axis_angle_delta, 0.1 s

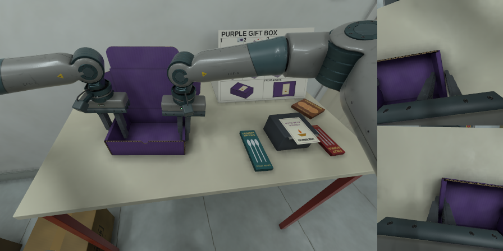R 533 100 17, 1 1 -100, -16 99 1, 9. L 497 330 26, 1 -1 -100, -16 99 -1, 32. Base. Head 10 45. Camera 134 16 477, 70 12 -70, 17 -99 0

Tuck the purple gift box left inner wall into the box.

right position: 0.1 -0.4 -0.6; rotation: -0.58 0.08 -0.81 0.8; gripper: 0.6
left position: -0.1 0.5 -0.1; rotation: 0.95 0.31 0.00 0.5; gripper: 0.0
base: 0.0 0.0 0.0
head: 0.1 0.1
